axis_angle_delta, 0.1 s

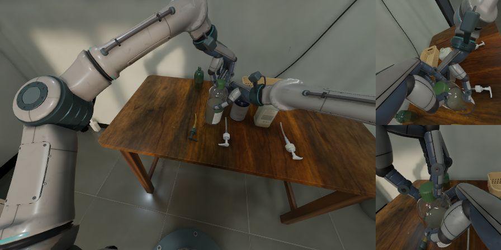R 564 -73 168, 4 77 -64, 100 -5 0, 64, tips 15 10 123, 21 91 122, 4 87 124, -13 84 120, -28 83 106. L 562 -72 242, -1 -1 -100, -46 89 0, 19, tips 19 -31 121, 31 -63 122, 3 -67 123, -13 -62 119, -28 -64 108. Camera 130 6 493, 68 5 -73, 7 -100 0

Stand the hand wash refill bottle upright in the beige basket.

right position: -0.1 0.0 0.1; rotation: -0.27 -0.48 0.84 0.1; gripper: 4.9; thumb: 0.1 4.5 -1.7; index: 0.1 -2.6 0.1; middle: 0.0 -1.9 -0.3; ring: 0.1 -0.5 0.0; little: 0.0 0.0 0.0
left position: 0.0 0.0 -0.1; rotation: 0.07 0.02 1.00 1.8; gripper: 0.5; thumb: -0.2 -3.7 -2.1; index: -1.1 2.1 -0.8; middle: 0.2 1.6 -0.7; ring: 0.0 0.0 0.0; little: 0.0 0.0 0.0
